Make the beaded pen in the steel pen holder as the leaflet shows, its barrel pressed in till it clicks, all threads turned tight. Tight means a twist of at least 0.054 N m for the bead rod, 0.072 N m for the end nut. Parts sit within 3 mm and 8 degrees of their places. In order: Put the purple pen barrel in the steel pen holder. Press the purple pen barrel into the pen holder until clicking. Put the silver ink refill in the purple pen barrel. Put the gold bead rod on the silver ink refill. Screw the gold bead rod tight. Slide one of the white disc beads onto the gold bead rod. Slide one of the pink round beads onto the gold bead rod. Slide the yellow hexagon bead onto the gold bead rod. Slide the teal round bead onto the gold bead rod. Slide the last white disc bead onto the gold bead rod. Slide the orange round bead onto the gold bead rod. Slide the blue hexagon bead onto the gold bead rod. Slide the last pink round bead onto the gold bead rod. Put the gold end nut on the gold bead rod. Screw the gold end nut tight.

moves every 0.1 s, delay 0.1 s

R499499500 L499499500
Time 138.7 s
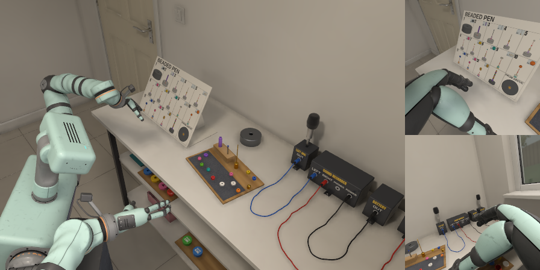C539 R466671390528545585596479479081t513490603i518589604m503590605e410665288 L440685515560580498525479406081t513510603i518411604m503411605e356661528

R498496499 L498496500e498494497
R497489499500500499500e494487501 L497489500500500499500e492481491
R495481499e488474502 L496481499e489469489
R495475499e484465504 L495475499500500499500e491462489
R496471499e484462505 L496472500e493460490
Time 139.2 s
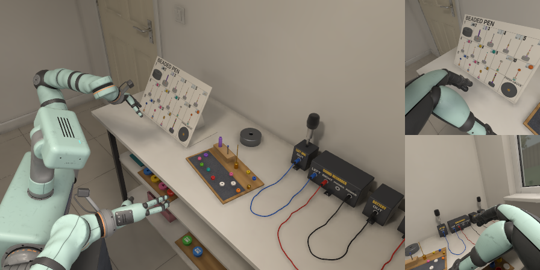C539 R465664390529544585595478479081t513490603i518589604m503590605e405656289 L439678515560580498525479406081t513510603i518411604m503411605e351650523

R499473499e485462506 L499474500e496462493
R500478499500500500500e486463506 L500478500e499467497
R500479499e487464506 L500479500e499469498
R500479500e489465507 L500479500e499469498
R499480500e490466507 L499480500e500470498
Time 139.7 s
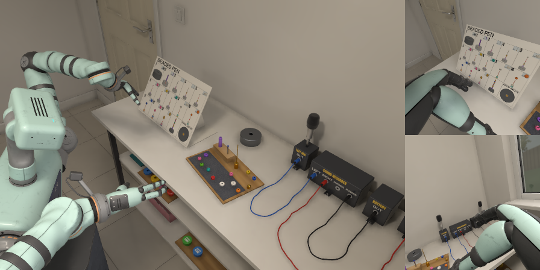C539 R465651390528544585595478480081t513490603i518589604m503590605e397636292 L439665515560580498525479406081t513510603i518411604m503411605e349631520

R499480499e491467507 L499479500e500471498
R500479499e492468506 L500479500e500471498
R501481499e495470506 L500481499e501472498
R501481500e496471506 L500481499e501471497
R501483500500500501500e498472505 L501483500e501471496
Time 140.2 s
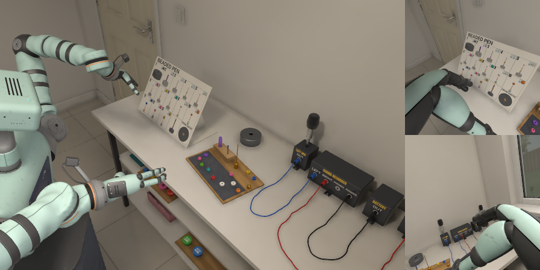C539 R465640390528544585595478479081t513490603i518589604m503590605e393619295 L439655515560580498525479406081t513510603i518411604m503411605e349615519

R501488499e500476504 L501488500500500500500e502473497
R500495499e502488502 L500495500500500501500e502483496
R500499500e502498501 Le501494497
L500499500
hold
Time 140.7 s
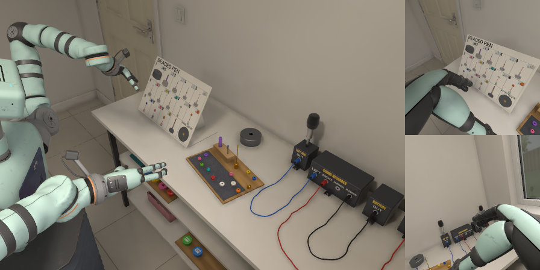C539 R466638390528544585596479480081t513490603i518589604m503590605e394613296 L440653516559580498525479406081t513510603i518411604m503411605e350607517

hold
hold
B504498498
B513494495
B522489492
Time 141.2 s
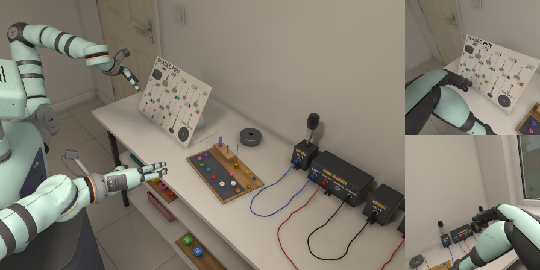C539 R466637389529544585595478479081t513490603i518589604m503590605e396613295 L441652515560580497524478405081t513510603i518411604m503411605e353607516

B531484489
B540480485
B547477482
R502500498 B552474480
B555472479
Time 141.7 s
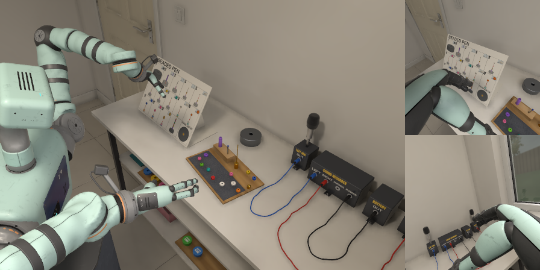C539 R490638373534544583594479473081t513490603i518589604m503590605e412613283 L473652500559580494519479404081t513510603i518411604m503411605e383607507

B558471478
B559470478
B558470478
B556472479
B552474480
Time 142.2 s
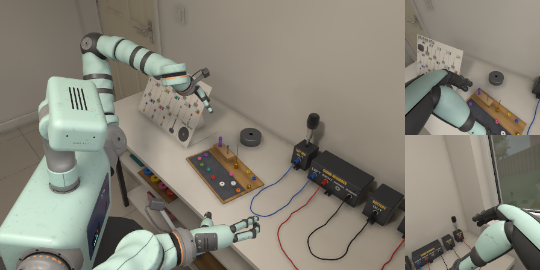C539 R521638348540544580592479466081t513490603i518589604m503590605e434613265 L513653475558580489511479403081t513510603i518411604m503411605e424607491

B547476482
B540480485
B532485488
B523489492
B513493495
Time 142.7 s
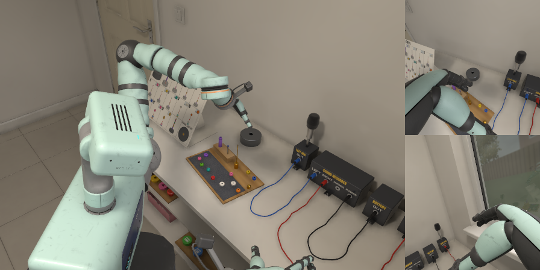C539 R538638330544544578590479461081t513490603i518589604m503590605e447613253 L538652458558581486506479402081t513510603i518411604m503411605e448607479

hold
hold
hold
hold
hold
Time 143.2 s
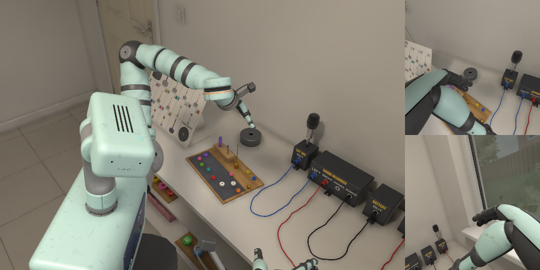C539 R537638330545544578589479460081t513490603i518589604m503590605e448613252 L538652458558580486505479402081t513510603i518411604m503411605e450607478

hold
hold
hold
hold
hold
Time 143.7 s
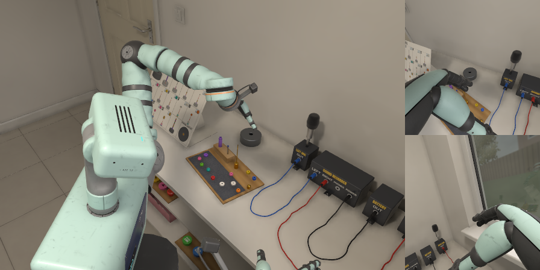C539 R538638330545544578589479460081t513490603i518589604m503590605e448613252 L538652458558580486505479402081t513510603i518411604m503411605e450607478

hold
L502501498498501500500
L505506493495504501500e506504504
L508511487490506501500e509506507
L511516481485509501500e514510511
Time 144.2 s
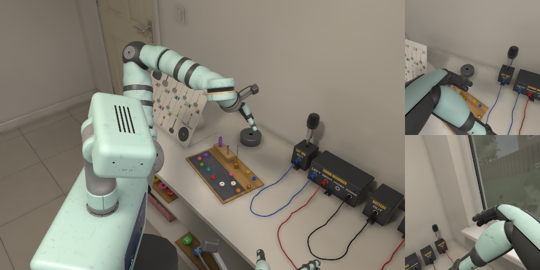C539 R538638330545544578589479460081t513490603i518589604m503590605e448613252 L541655454556579476501471404081t513510603i518411604m503411605e453609480

L515520473479511501500e518515515
L516523464472511501500e523521518
L516522453464510502500e526528521
L513516443455507503500e528534522
L508506439447501505500e526541522
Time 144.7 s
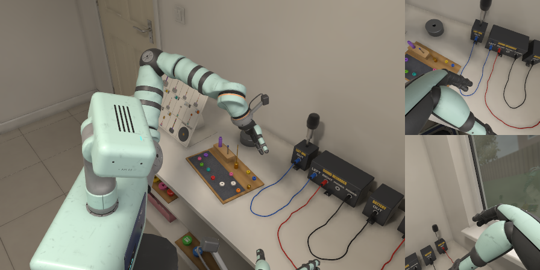C539 R538638330545544578589479460081t513490603i518589604m503590605e448613252 L549666431545552427488423438081t513510603i518411604m503410605e465621489

L504491442440494509500e522547522
L504477453434487515500e517552520
L508466473431482521500e510557519
L514461501428477527500e501564517
L520463530426473531500e489566514
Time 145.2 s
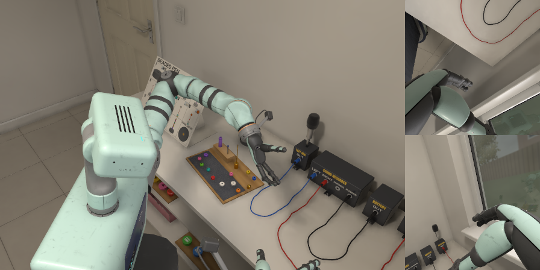C539 R538638330545544578589479460081t513490603i518589604m503590605e448613252 L555652412567471432518417553081t513510603i518411604m503410605e472648499

L525474561425470534500e478565511
L523492587425467537500
L514514607426466538500
L499534616427465536500
L481549616429465533500e444547489
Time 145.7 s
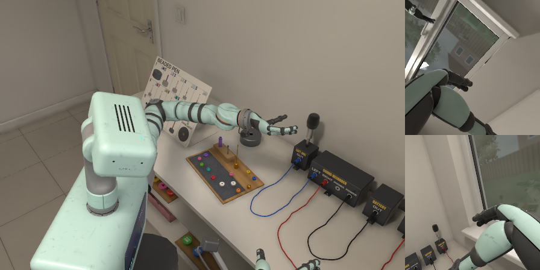C539 R538638330545544578589479461081t513490603i518589604m503590605e448613252 L565654463597503523478543588081t513510603i518411604m503410605e452678502

L463558607431465530500e443540484
L447561593434466526500e443529480
L436557575438468521500e446521477
L429549558443470517500e450515475
L428540542449472513500e456509475
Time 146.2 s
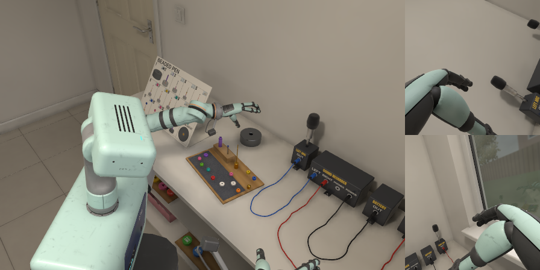C539 R538638330545544578589479461081t513490603i518589604m503590605e448613252 L536688509561577519427564477081t513510603i518411604m503410605e422692491

L430531528455474510500e460505475
L435523517460477508500e465501476
L442515510466480506500e469498478
L450509505473484505500e475497481
L459506502479487504500e479495484
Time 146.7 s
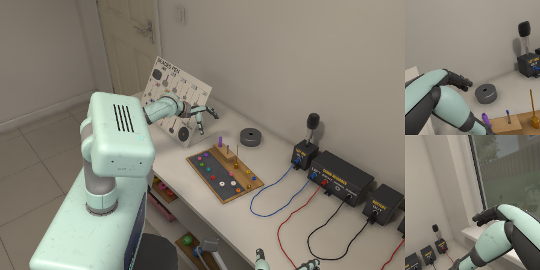C539 R538638330545544578589479460081t513490603i518589604m503590605e448613252 L502700517550585482443516420081t513510603i518411604m503410605e404693478

L469502500484490502500e483494487
L479500499489493501500e490498491
L489499499494496501500
hold
L499498500
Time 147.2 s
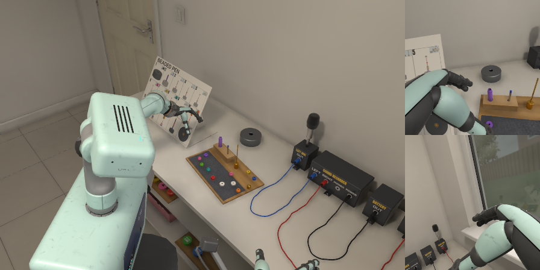C539 R538638330545544578589479460081t513490603i518589604m503590605e448613252 L493701517551582472452500412081t513510603i518411604m503410605e399691474

hold
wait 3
L500497499
hold
L499498499
hold
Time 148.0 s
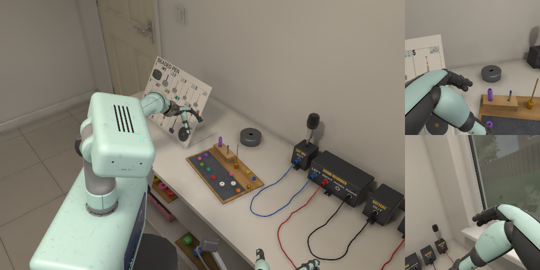C539 R538638330545544578589479460081t513490603i518589604m503590605e448613252 L492701517550582472452500412081t513510603i518411604m503410605e398691474

hold
hold
hold
Li501500500
Lm501500500
Li502500500m502500500
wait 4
L503500499500497500500t500499500i500503501m500501500
L506502499500494500500t500494501i500509501m500507500
L510505498500490500500t500489501i500514501m500512500
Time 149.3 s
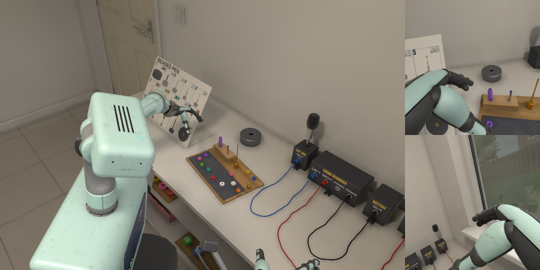C539 R538638330545544578589479460081t513490603i518589604m503590605e448613252 L493701517551582474455500411081t513509604i520413605m505411605e399691475

L513507498500486500500t500485501i500512500m500512500
L515508498500484500500t500487500i500510500m500512500
L516508498500484500500t500489500i500511500m500512500
L517508498500484500500i500509500m500512500e519511510
L516508499500483500500t500495500i500504500m500505500e522513510
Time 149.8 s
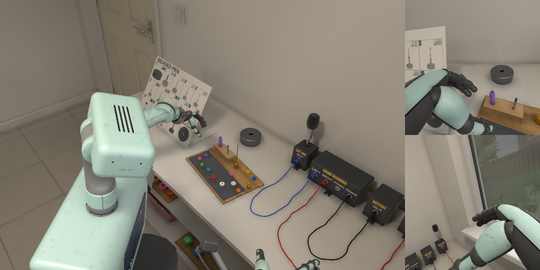C539 R538638330545544578589479460081t513490603i518589604m503590605e448613252 L502706517556582488480500402047t513491605i520433606m505431605e406696478

L515508500500483500500t500496500i500503500m500504500
L514508502500483500500t500496500
L511508506500483500500t500498500
L508508511501484500500t500489499i500506499m500506499
L505510519501485500500t500498500i500501500m500501500
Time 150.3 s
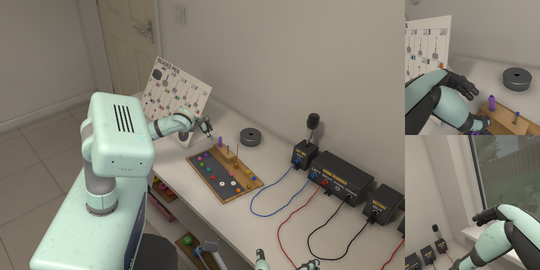C539 R538638330545544578589479460081t513490603i518589604m503590605e448613252 L509711519557582507512500401036t513485605i520437606m505437605e418702483

L503513524500487500500t500501500i500498500m500499500
L505514517500493500500i500497500
L506512507
L504506502
L500500500500500500500
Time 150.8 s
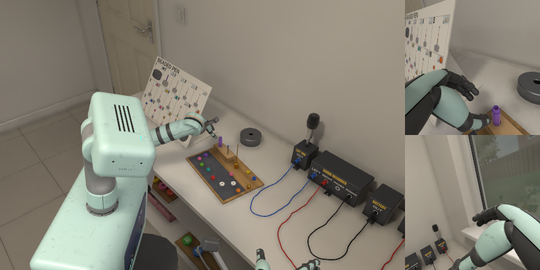C539 R538638330545544578589479460081t513490603i518589604m503590605e448613252 L513719528555582516527500404035t513484605i520437605m505437605e425705484

L499498499
hold
L500499499
L504505500
L508512502e506502501
L511516502e508503501
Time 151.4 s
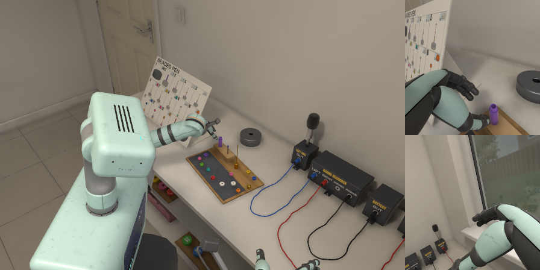C539 R538638330545544578589479460081t513490603i518589604m503590605e448613252 L514721528555582515527500404035t513485605i520437605m505437605e426706484

L511516502e510505500
L509513502e508505500
L506509501e506503500
L503504500
hold
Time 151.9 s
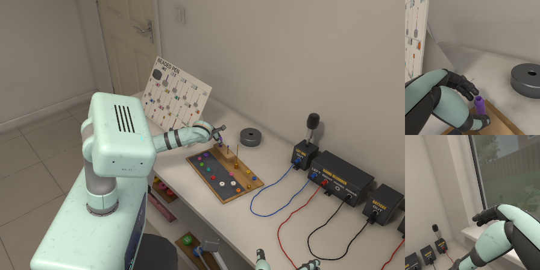C539 R538638330545544578589479460081t513490603i518589604m503590605e448613252 L520729529555582515527500404035t513485605i520437605m505437605e430708484

hold
Lt500496500i500502500m500503500
Lt500494500i500505500m500505500
Lm500505500
Lt500495500i500505500m500505500
Lt500496500i500505500m500505500
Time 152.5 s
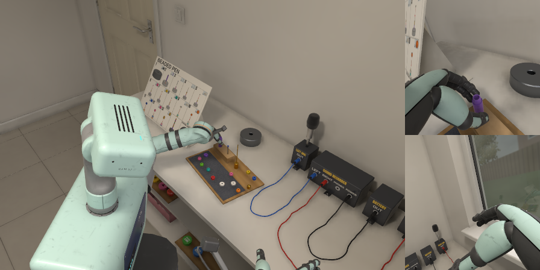C539 R538638330545544578589479460081t513490603i518589604m503590605e448613252 L520729529555582515527500404025t513479605i520441605m505442605e430708484

Lt500496500i500505500m500505500
Lt500496500i500505500m500505500
Lt500496500i500505500m500505500
Lt500496500i500505500m500505500
Li500505500m500505500
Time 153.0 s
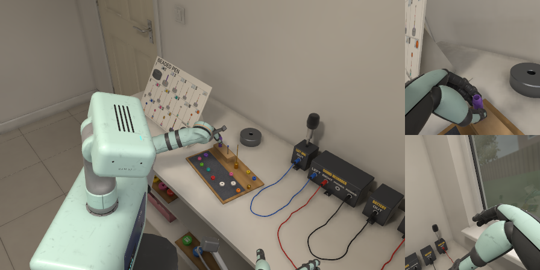C539 R538638330545544578589479460081t513490603i518589604m503590605e448613252 L520729529555582515527500404012t513474605i520449605m505449605e430708484

Lt500498499i500501499m500501499
Lt500493498i499502499m500502499
Lt501489497i499503499m500503498
Lt501489497i499504499m500504498
Li499505498m500505498
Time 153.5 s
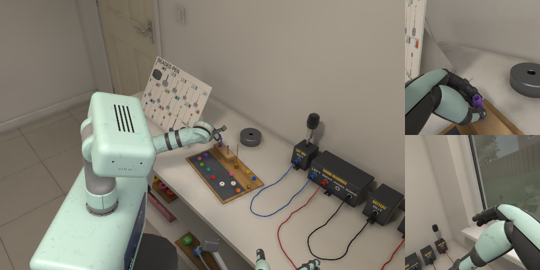C539 R538638330545544578589479460081t513490603i518589604m503590605e448613252 L520729529555582515527500404010t513472604i520450606m505450605e430708484

hold
hold
L499489500
L499479500
L499473499
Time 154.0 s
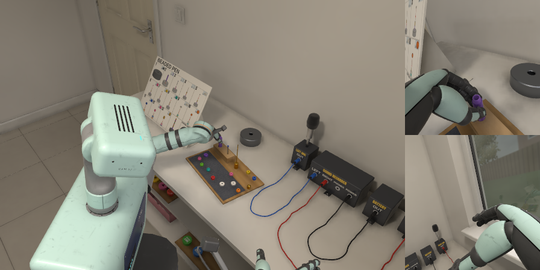C539 R538638330545544578589479460081t513490603i518589604m503590605e448613252 L520726529555582515527500404010t513472604i520450605m506450605e431707485

L501472501
L512478508500504500500e512489512
L524487515500508500500e517486515
L534494522500510500500e524485516
L540498525500512500500e529485515
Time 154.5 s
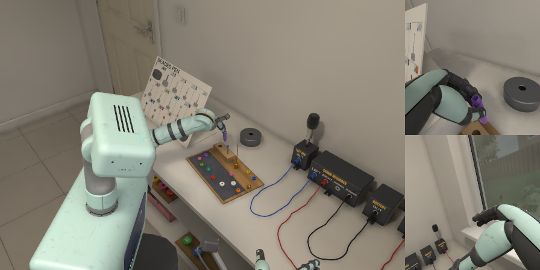C539 R538638330545544578589479460081t513490603i518589604m503590605e448613252 L527717534556582511519500402010t513472604i520450605m506450605e439701492

L542498527500513499500e532485513
L542498527501514499500
L539498525501513499500
L536498522501511499500
L527498517501509499500
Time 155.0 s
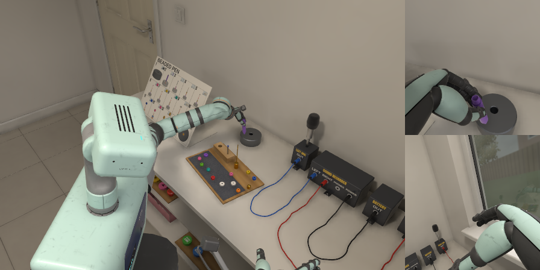C539 R538638330545544578589479460081t513490603i518589604m503590605e448613252 L550717548557582497496499400010t513472604i520450605m506450605e458693497

L517498512501506499500
L507497506
L501497501
L499498499
hold
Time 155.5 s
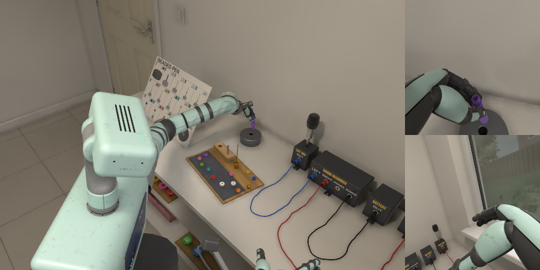C539 R538638330545544578589479460081t513490603i518589604m503590605e448613252 L557717552557582493488500401010t513472604i520450605m506450605e463692497

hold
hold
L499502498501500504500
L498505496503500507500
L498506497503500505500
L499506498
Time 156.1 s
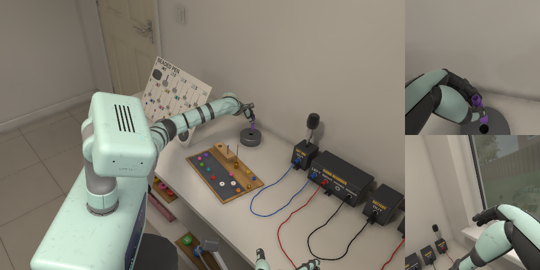C539 R538638330545544578589479460081t513490603i518589604m503590605e448613252 L557719551552585496488502401010t513472604i520450605m506450605e464692497

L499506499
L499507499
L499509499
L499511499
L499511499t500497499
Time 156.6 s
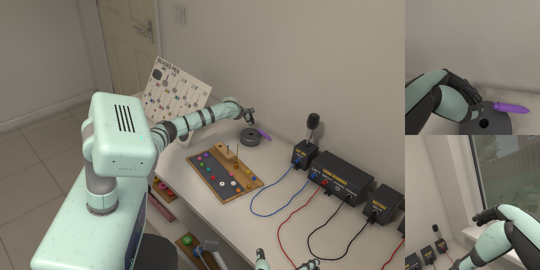C539 R538638330545544578589479460081t513490603i518589604m503590605e448613252 L557724551551586496488503401000t514465602i519454604m505454604e464694496

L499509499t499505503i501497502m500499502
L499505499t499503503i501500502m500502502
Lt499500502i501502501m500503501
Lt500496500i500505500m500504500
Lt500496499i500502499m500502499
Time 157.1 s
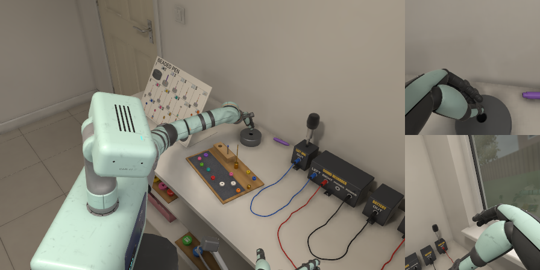C539 R538638330545544578589479460081t513490603i518589604m503590605e448613252 L557728551551586496488503401000t513466605i520454606m505456605e465695495

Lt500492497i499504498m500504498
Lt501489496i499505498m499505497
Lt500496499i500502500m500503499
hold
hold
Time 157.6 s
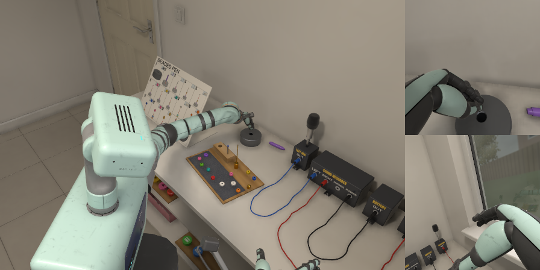C539 R538638330545544578589479460081t513490603i518589604m503590605e448613252 L557728551551586496488502401000t513464604i520456605m506458605e465695495

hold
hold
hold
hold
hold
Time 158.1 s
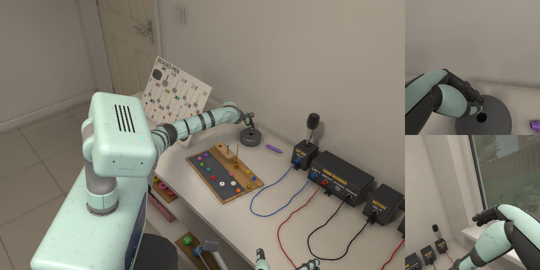C539 R538638330545544578589479460081t513490603i518589604m503590605e448613252 L557728551551586496488502401000t513464605i520457605m506458605e465695495

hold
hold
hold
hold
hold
